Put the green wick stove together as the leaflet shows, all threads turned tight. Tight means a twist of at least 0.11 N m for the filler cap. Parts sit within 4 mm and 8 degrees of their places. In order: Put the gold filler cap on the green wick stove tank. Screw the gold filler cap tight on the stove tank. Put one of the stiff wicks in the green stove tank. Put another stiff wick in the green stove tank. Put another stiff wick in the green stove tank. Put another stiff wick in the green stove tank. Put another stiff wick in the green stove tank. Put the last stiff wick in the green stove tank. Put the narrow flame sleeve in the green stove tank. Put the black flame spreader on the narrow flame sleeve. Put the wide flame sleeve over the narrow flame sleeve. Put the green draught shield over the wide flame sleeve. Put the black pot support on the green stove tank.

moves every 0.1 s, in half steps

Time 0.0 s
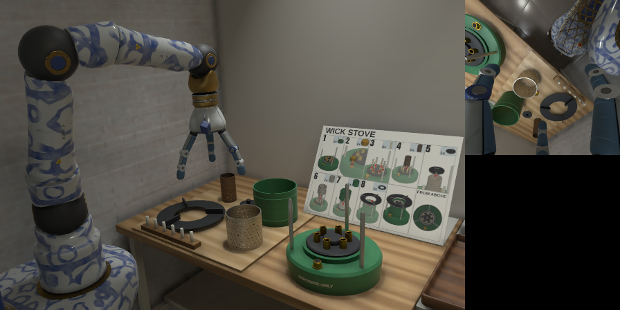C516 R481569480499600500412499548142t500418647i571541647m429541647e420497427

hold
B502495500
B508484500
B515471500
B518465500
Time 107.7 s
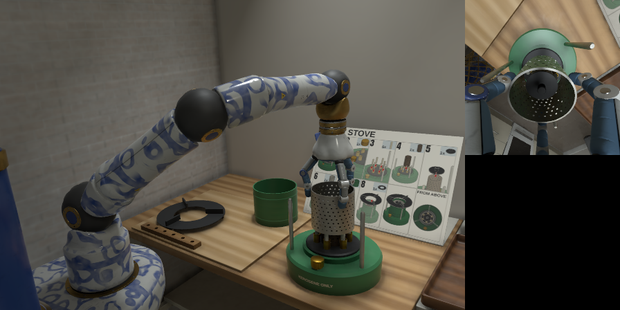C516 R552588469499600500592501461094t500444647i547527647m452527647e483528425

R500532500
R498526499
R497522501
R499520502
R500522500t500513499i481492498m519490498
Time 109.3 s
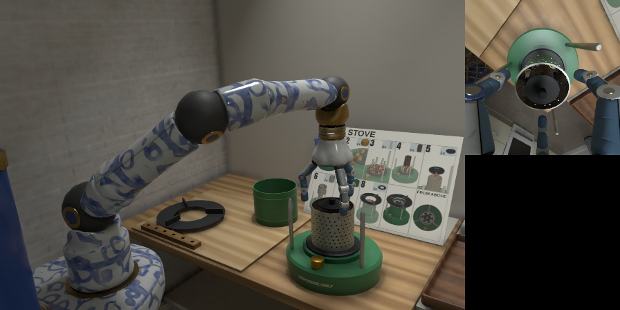C516 R552590469499600500592501461113t500435647i556532647m444532647e484528425

R490444533t500497500i503502500m497502500
R479458559t500492500i508505500m492505500
R468478587t500490501i512507500m488507500
R459496609t500487500i512507500m488507500
R454510623
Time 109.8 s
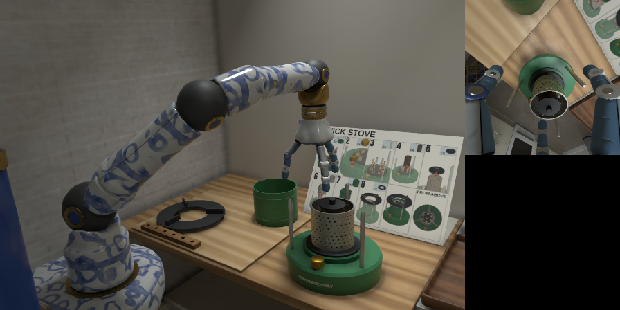C516 R544582490499600500592501461142t500421647i570541647m430541647e483525435

R453520626
R454526627
R454530627
R453532625
R453538625
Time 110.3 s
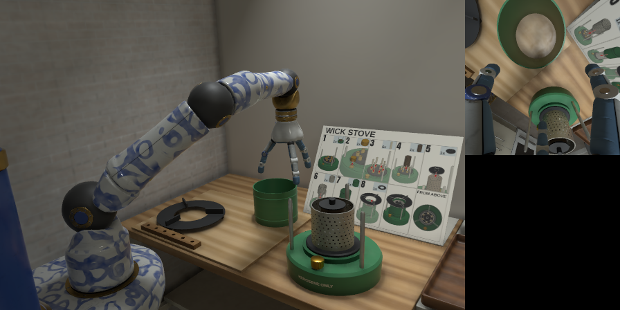C516 R532588520499600499592501461142t500418647i571541647m429541647e486528454

R457542613
R466542593
R476538564
R488528532
R497518510
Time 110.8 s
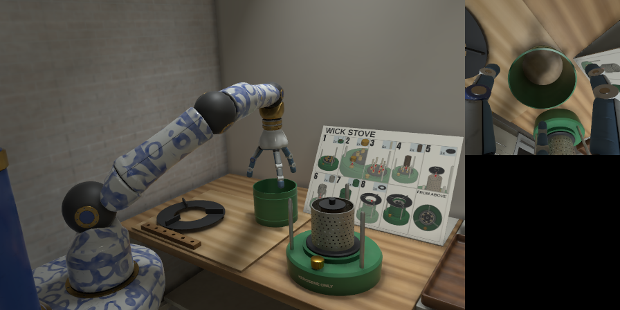C516 R524599541499600499592501461142t500418647i571541647m429541647e487534469

R500510500
hold
hold
hold
R501524498501500498500
R499548497503500499500t500503500i498498500m503498500
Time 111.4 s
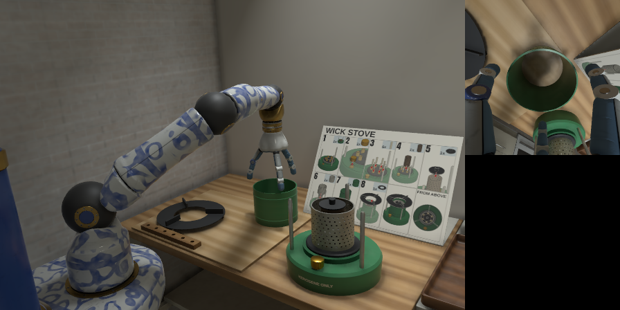C516 R524601541500600500592500461142t500418647i571541647m429541647e488535468

R499552497t500505500i496497500m505497500
R500540500t500505500
R499524502t500504500i497498500m503498500
Rt500503500i497498500m503498500
Rt500498500i501501500m501499500
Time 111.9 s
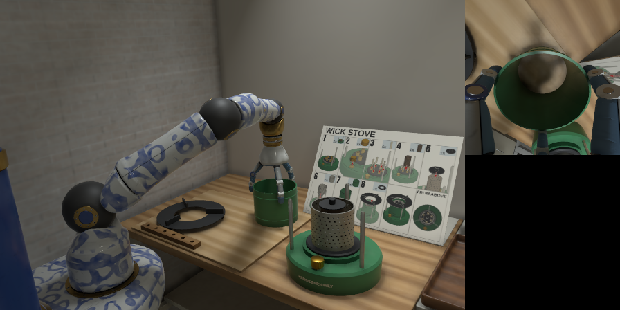C516 R524610541499600501592501461136t500424647i566538647m434538647e490538467

Rt500507502i489494503m510494503
R501496498t500518504i476487504m522487504
R502484492t500527504i466481503m532481503
R506464485t500525503i468481503m532482502
R512438468
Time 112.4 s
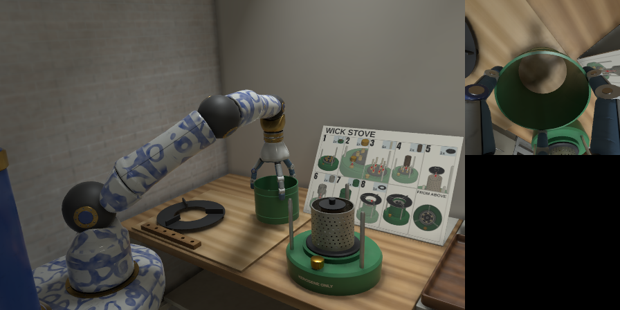C516 R525606539499600501592501461131t500426648i564538647m436537647e489536466

R520416449i469480503m532481503
R523404433
R528400424
R529406418
R532410413
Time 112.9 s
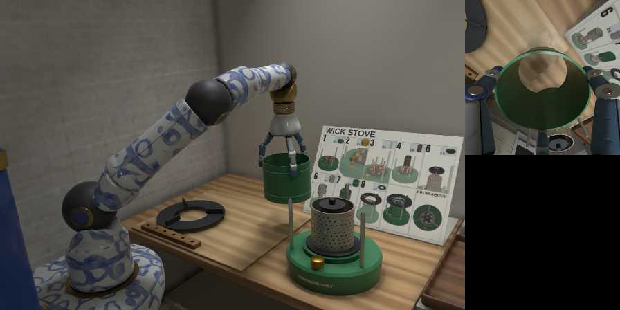C516 R531584522500600502592501461131t500426647i564538647m437537647e485526455

R534414407
R536418404
R537424402
R536428399
R536430399496502500500
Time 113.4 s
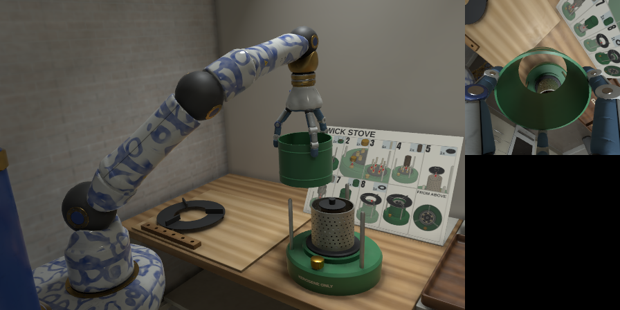C516 R542561495499600502592501462131t500426647i564538647m437537647e482521445

R535436401
R531456415
R527476426
R524500440
R520524449t500523503i469479503m532480502
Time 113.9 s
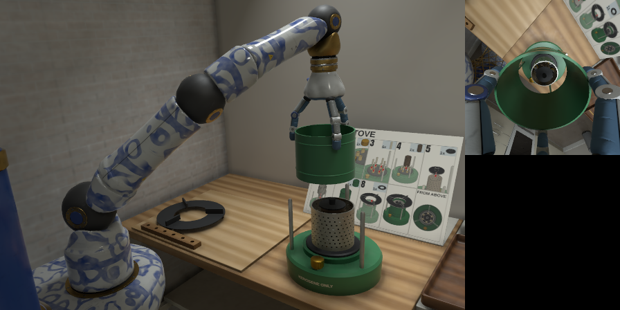C516 R549554475499600501592501461131t500426647i564538647m437537647e482523442

R514552460
R510574467
R507596481
R505608491
R500598496
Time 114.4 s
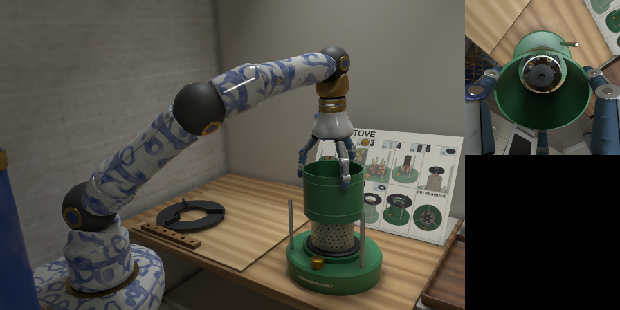C516 R552575469499600500592501461131t500426647i564537647m437537647e482525429

R498580499
R500552500
R500530500
R500512500
R498504499
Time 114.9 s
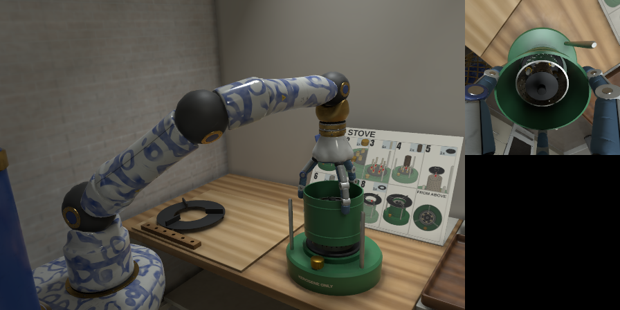C516 R552588469499600500592501461131t500426647i564537647m437537647e483528424

hold
hold
hold
hold
R499510502502498501500
R499522502i470478503m531479502
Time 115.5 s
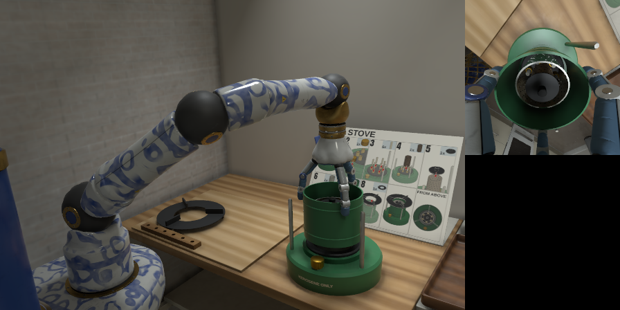C516 R552590469499600501592501461131t500426647i564537647m437537647e484529424

R500526500
R498520499
R498514499
R500514500t500517503i477484504m523485503
R500512500t500506501i492495502m508495502
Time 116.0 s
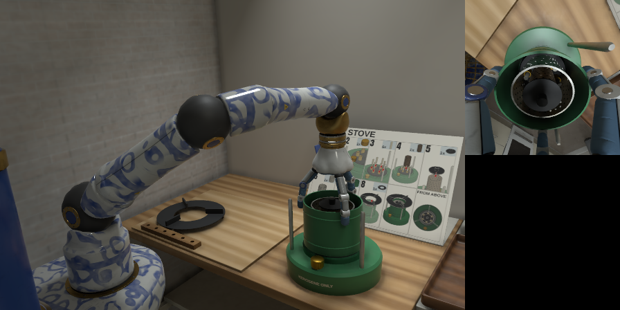C516 R552595469499600501592501461132t500426647i564537647m437537647e484530423

R500508500t500499500i501500500m499500500
Rt500499500i501501500m499501500
Rt500499501i501501501m499501501
Rt500499501i501501501m499501501
Rt500495500i502501500m497502500
Rt500495500i503501500m496502500
R500488500t500496499i503501499m496502499
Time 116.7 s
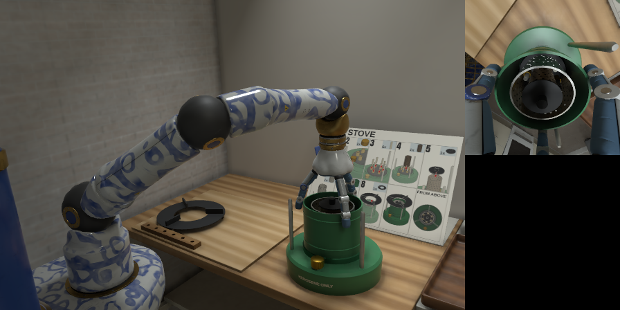C516 R552596469499600501592501461142t500418647i569540647m431541647e484531423

R500464500t500499500
R494450503t500501500
R485450512t500501500
R468452526m500499500
R448450543502498501500
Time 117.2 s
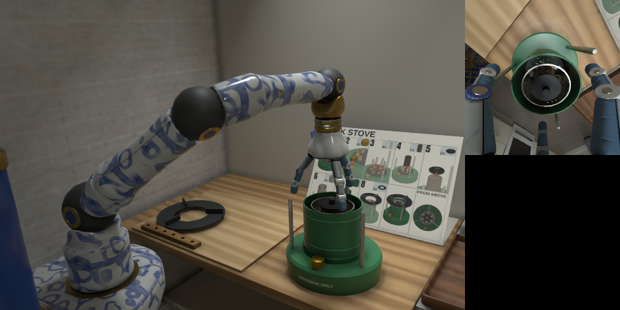C516 R548585471499600501592501462142t500418647i571541646m429541647e482526424

R432454553501496498500
R422466559501496498500
R414484566499496497500
R408498574499494497500
R400512579501494498500
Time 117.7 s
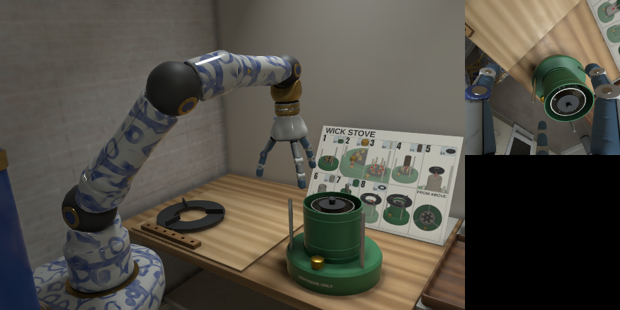C516 R527578487502600500594498465142t500418647i571541646m429541647e471514427

R397526582501494498500
R397536582501494498500
R397540582500492500500
R397542582501492498500
R399544583501494498500
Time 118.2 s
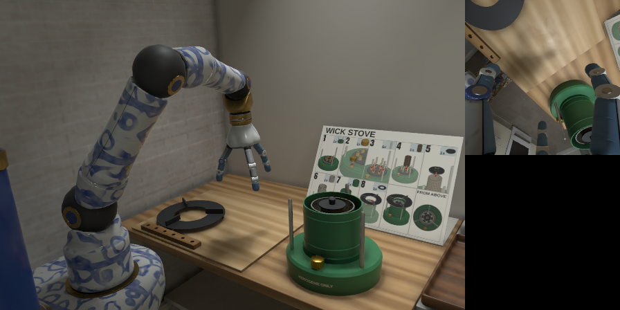C516 R500587508505600499596495471142t500418647i571541646m429541647e465507436

R397544582501494498500
R397544582501494498500
R398542580499494497500e503504572
R397542582499492497500
R397544582501492498500
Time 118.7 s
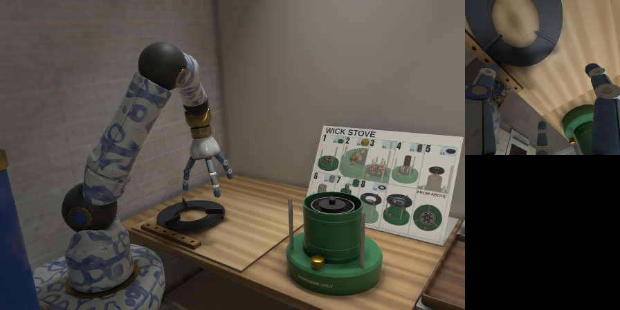C516 R473599529508600498597491476142t500418647i571541646m429541647e464507454

R398546580501494498500
R398548580501494498500
R400550579499494497500
R410552570499494497500
R425548558501494498500
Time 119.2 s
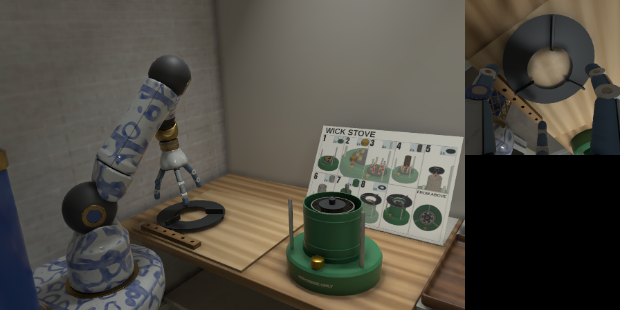C516 R447612549511599497598488482142t500418647i571541646m429541647e462514481

R451538538501496498500
R477528518e505524530
R493518505e515518510
Re517514502
R500502500
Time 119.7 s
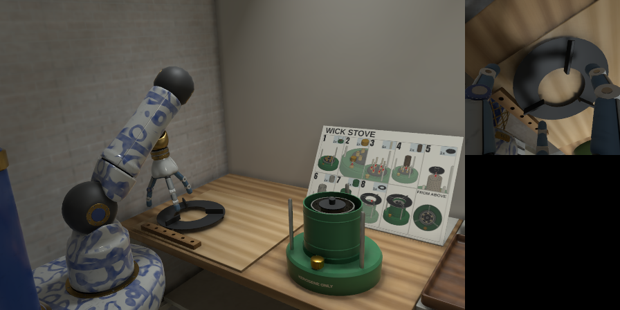C516 R440619554512599497598487483142t500418647i571541646m429541647e463521490

hold
hold
hold
R501520498t500505500i495498500m504498500
R501540498
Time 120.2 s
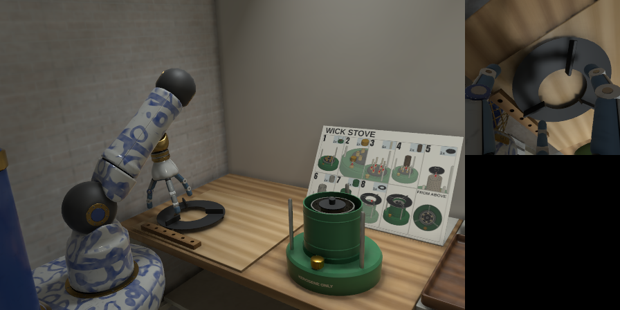C516 R440620554512599497598488483142t500420647i570540647m430540647e464521490

R501544498t500504500i496498500m504498500
R499536497t500502501i496498501m503498501e515522510
R501520498503500499500t500508502i489493503m511494503e515518506
Rt500500501i498499500m502499500
Rt500505501i492495502m508496502
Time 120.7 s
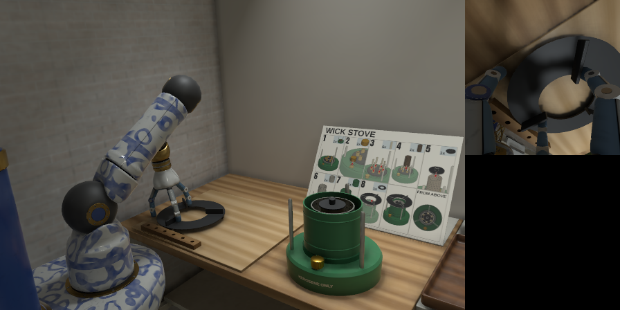C516 R440628554513599498598487483128t500426648i561536648m438536648e466526493

Rt500498498i504502498m495503498
Rt500502498i504502499
Rt500502498
Rt500505499
Rt500505500
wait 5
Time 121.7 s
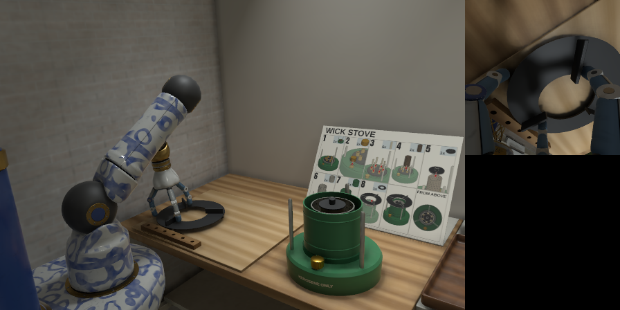C516 R440628554513599498598487483129t500434647i565537647m434538647e466526493

hold
Rt500500501i495497501m506497502
Rt500497500i499499500m502499500
Rt500500499i497498500m504498500
Rt500501499i498499499
Ri497499499m503498499
Rt500501500i497498499m503498499
Rt500502501i501500500m500499500
Rm499500500
Rt500502500
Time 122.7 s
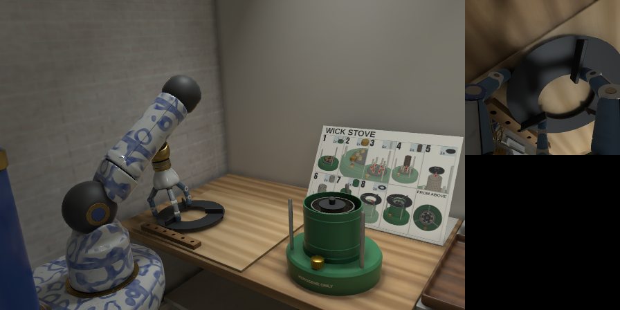C516 R440628554513599498598487483121t500436647i561535647m439535646e467526493

hold
Rt500501500
Rt500502500
hold
Rt500499500i496498501m504498501
Rt500506501i487492502m514492502
Rt500514501i478487502m523487502
Rt500517501i477487501m523486501
Ri480487501m520486501
Rt500518500i482487500
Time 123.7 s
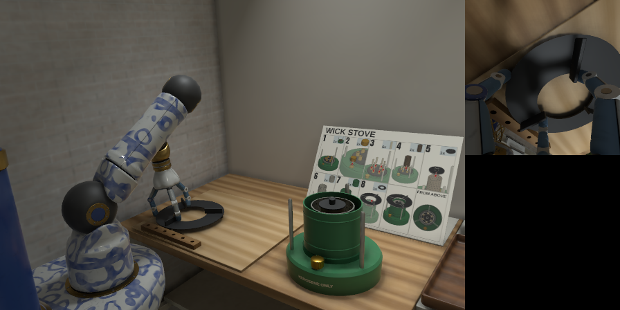C516 R440628554512599498598488483112t500436647i555533648m445534648e467526493

Ri483487500m518485500
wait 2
R505486496i484486500m517484500
R514468489
R535446475498506499500
R554430461498512499500i485486500m516485500
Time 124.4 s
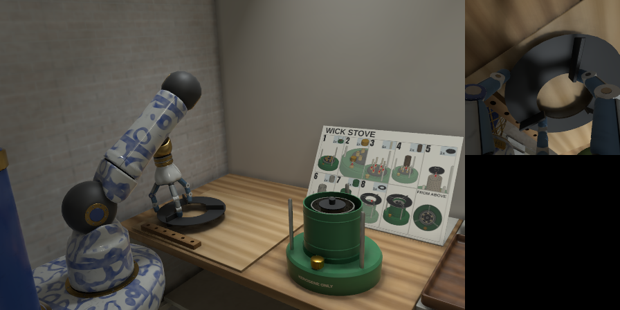C516 R444622552512599498598488482112t500435647i555532648m444532647e467522487

R567422454501518498500
R570422453501522498500
R570422451498524499500t500519501i486486501m516484501
R574424448496524498500
R578430446498524499500
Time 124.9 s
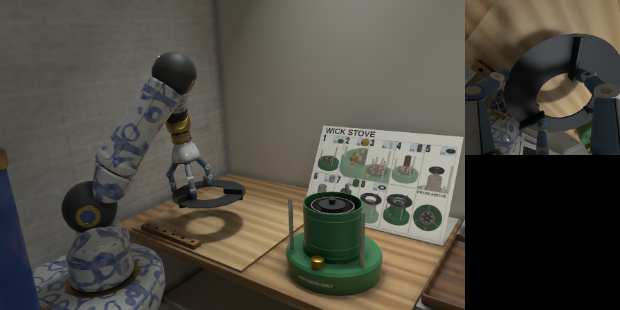C516 R462602539511599496592488464112t500434647i555530648m444531648e467511466

R580436445498524499500m514484500
R582442441498524499500
R582448441498524499500i487487500e492488446
R586454439497524496500
R589458438497522496500
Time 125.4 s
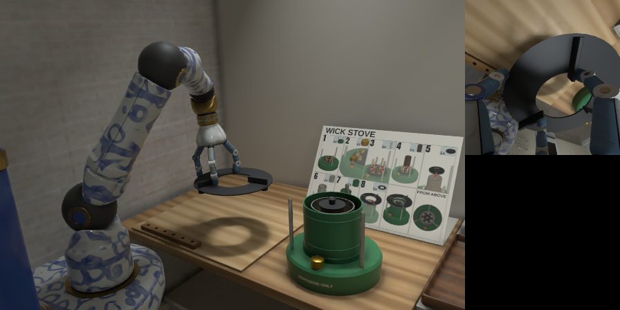C516 R484588524510599494582489444112t500433647i555530648m444530648e464506450

R589462438498522499500i488486500m514485500
R589464436498524499500
R589468436496524498500
R589468436497524496500i489487500m513484500
R592468435499524497500
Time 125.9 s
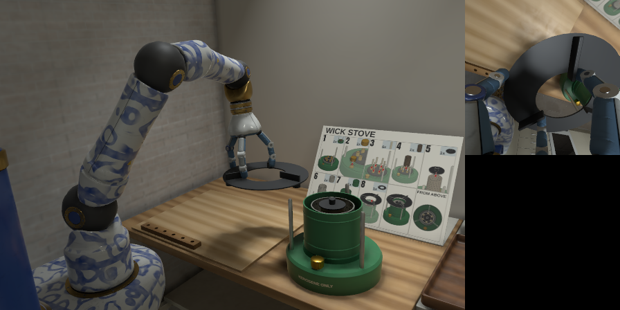C516 R507579507508599492569489428113t500433647i555529648m444530648e465506441

R592468435498524499500
R590474434496522498500
R589478436496522498500
R589486436499524497500i490486500m512484500
R591498437499524497500
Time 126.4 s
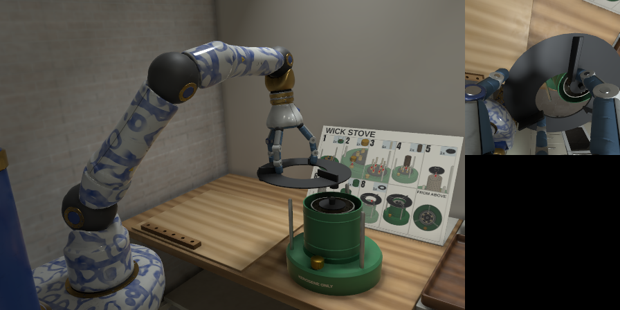C516 R529573492505599490554489417113t500433647i555529648m444530648e472512438

R581514443496520498500
R567524454496514498500
R539526473498508499500
R514520489
R500512500
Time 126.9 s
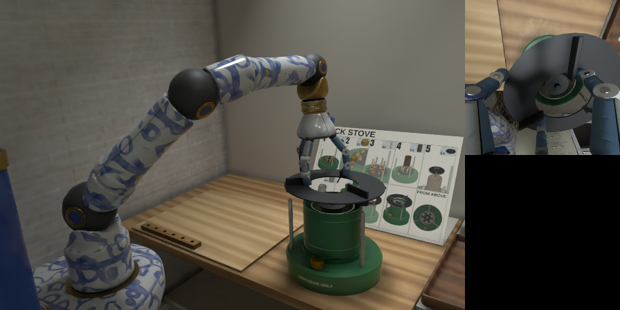C516 R546578480504599489542489410113t500432647i555529648m444529648e479520437

Ri491486500m511485500
R499498502497500496500
hold
hold
R500498500
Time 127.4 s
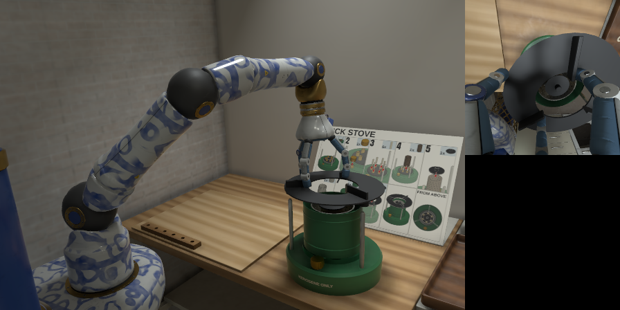C516 R546579481505599489542488410113t500432647i556529648m444529648e479519437

hold
R498506499
R498514499499502497500
R498516499
R497512501
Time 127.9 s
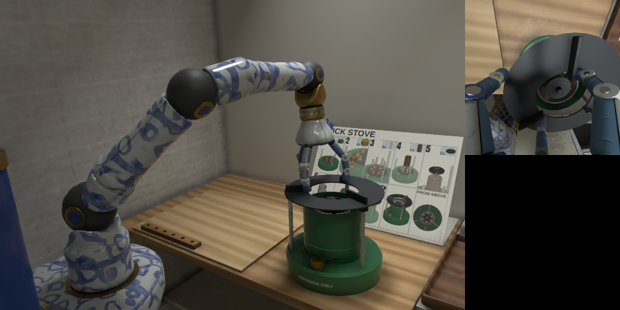C516 R546582480506599489541487410113t500432647i556528648m444529648e479519436

R499510502
R500510500
R500512500
R498512499500500500500t500517501i492492500m510490500
Rt500506500i498497500m503496500
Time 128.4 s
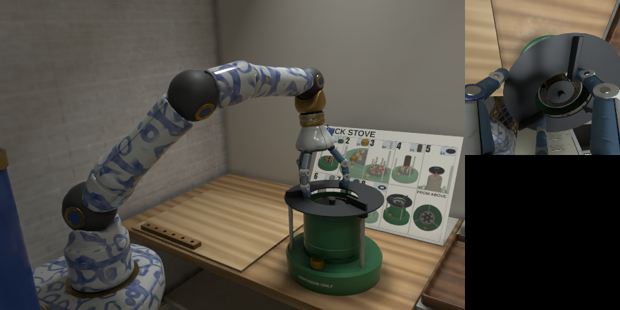C516 R546585480506599489541488410113t500432647i556529648m444530648e479520436

R500500500t500499500i501500500m499500500
Rt500499500i501500500m499500500
R500500500500500500500t500499500i502501500m498501500
Rt500499500i502501500m498501500
Rt500494500i506503500m494503500
Rt500493500i507506499m493505499
Rt500496500m495505499
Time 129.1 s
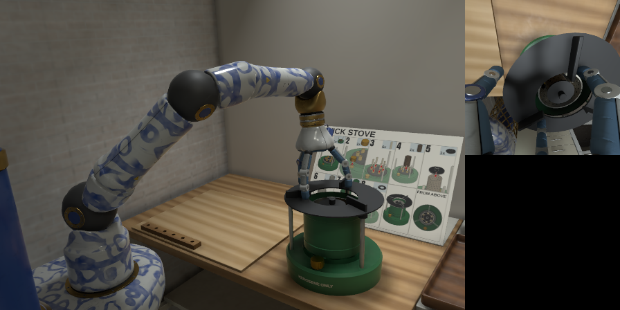C516 R546586480506599489541488410131t500423646i563534648m437534647e480520435

Rt500500501i503504499
Rt500502500
hold
Rt500501500
hold
Ri500501499
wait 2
R500478500t500494500i505503500m495504500
R498454499t500493500i507504500m493504500
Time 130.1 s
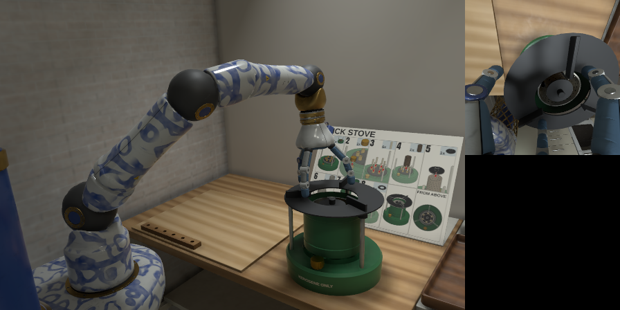C516 R546582480506599489541488410141t500421647i568539646m432539647e479520436

R490432497i505503500m495503500
R479422493
R454422485
R430432475
R407442467507500504500
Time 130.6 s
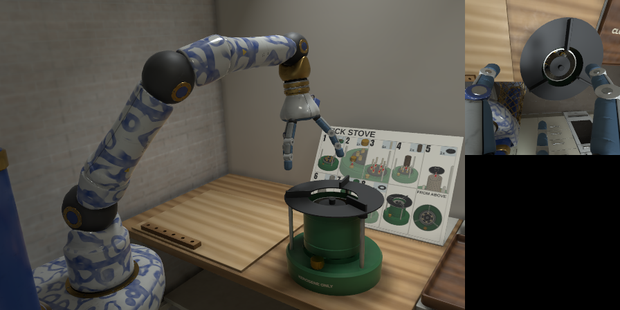C516 R537565477506599489541488410142t500418647i571541646m429541647e469511434

R398456463512500506500
R412468466515500510500
R438480477514500512500
R470492489509502509500
hold
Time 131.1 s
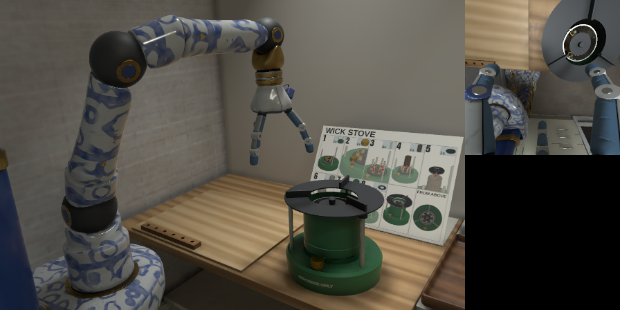C516 R518558470500600500541500409142t500418647i571541646m429541647e450501426

hold
R500500500
hold
hold
hold
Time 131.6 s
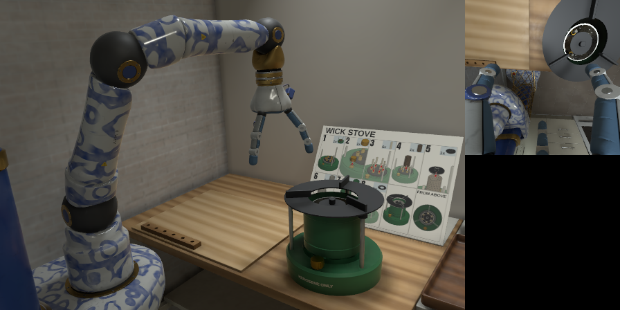C516 R518558470500600500541500409142t500418647i571541646m429541647e450501426

hold
hold
hold
